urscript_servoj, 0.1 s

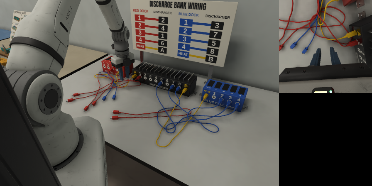R joints 27 47 98 0 35 -53, 557 -256 843, 0 0 -100, 43 -90 0, 26. Torso joints 533. Base. Camera -309 -173 1316, 82 -15 -56, -21 -98 -4
servoj([0.4757, 0.8190, 1.7150, -0.0008, 0.6112, -0.9206])
rq_move(195)
set_torso([0.533])
set_base([0.000, 0.000, 0.0000])

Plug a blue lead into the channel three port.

servoj([0.4471, 0.7931, 1.7847, 0.0039, 0.5742, -1.3847])
